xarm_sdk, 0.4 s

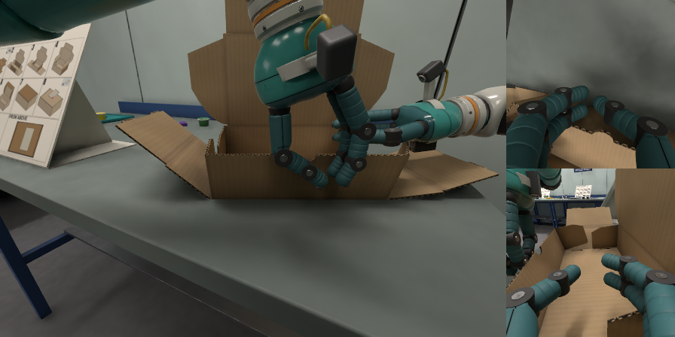R 530 -121 79, -1 99 -16, 100 2 1, 24, tips 0 -20 144, 12 20 146, -12 22 146. L 418 -66 59, 3 -36 -93, -11 93 -36, 4, tips 0 11 145, 12 -10 147, -12 -10 147. Base. Head 4 22. Camera 195 6 152, 92 6 -38, 6 -100 0
right.set_servo_cartesian([529.5, -120.8, 79.3, 175.2, -80.6, 95.7])
right.set_gripper_position(160)
right.move_thumb(0.0, -19.8, 144.3)
right.move_index(11.5, 20.0, 146.5)
right.move_middle(-11.5, 22.1, 145.9)
left.set_servo_cartesian([417.8, -65.7, 58.7, -158.9, -0.5, -173.4])
left.set_gripper_position(30)
left.move_thumb(0.0, 11.4, 145.1)
left.move_index(11.5, -10.1, 146.8)
left.move_middle(-11.5, -10.1, 146.8)
base.move(0.0, 0.0, 0.0)
head.move(3.5, 22.2)

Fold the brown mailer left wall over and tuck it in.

right.set_servo_cartesian([533.2, -121.0, 74.8, 238.6, -73.2, 33.8])
right.set_gripper_position(184)
right.move_thumb(0.0, -23.2, 145.5)
right.move_index(11.5, 22.3, 146.5)
right.move_middle(-11.5, 21.5, 146.7)
left.set_servo_cartesian([388.7, -62.7, 51.7, -158.9, -0.4, -176.2])
left.set_gripper_position(33)
left.move_thumb(0.0, 11.6, 145.1)
left.move_index(11.5, -10.2, 147.0)
left.move_middle(-11.5, -10.5, 146.9)
base.move(-0.1, -0.1, 0.0)
head.move(3.5, 22.0)
